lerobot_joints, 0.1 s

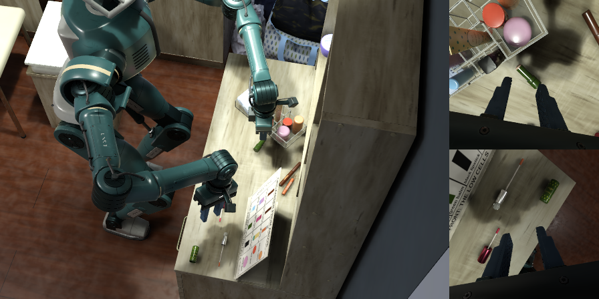R joints 108 67 -124 109 -95 86 86, 390 -390 98, -12 -24 -96, -69 -68 25, 34. L joints 86 -6 -100 62 -91 82 77, 490 -78 80, 3 5 -100, 15 -99 -5, 35. Torso joints 337. Base. Camera 556 -1139 1722, -9 51 -86, 98 18 1
{"right_j1.pos": 107.9, "right_j2.pos": 67.1, "right_j3.pos": -123.8, "right_j4.pos": 109.2, "right_j5.pos": -95.1, "right_j6.pos": 85.6, "right_j7.pos": 85.9, "right_grip.pos": 31, "left_j1.pos": 86.4, "left_j2.pos": -5.9, "left_j3.pos": -99.8, "left_j4.pos": 62.1, "left_j5.pos": -91.5, "left_j6.pos": 82.3, "left_j7.pos": 77.5, "left_grip.pos": 32, "t1.pos": 337.1, "forward.pos": 0.0, "left.pos": 0.0, "turn_left.pos": 0.0}

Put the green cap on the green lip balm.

{"right_j1.pos": 103.7, "right_j2.pos": 70.2, "right_j3.pos": -124.1, "right_j4.pos": 112.2, "right_j5.pos": -108.1, "right_j6.pos": 87.4, "right_j7.pos": 109.5, "right_grip.pos": 31, "left_j1.pos": 84.4, "left_j2.pos": -7.3, "left_j3.pos": -100.1, "left_j4.pos": 60.3, "left_j5.pos": -92.0, "left_j6.pos": 80.8, "left_j7.pos": 102.8, "left_grip.pos": 32, "t1.pos": 338.0, "forward.pos": 0.0, "left.pos": 0.1, "turn_left.pos": 0.0}
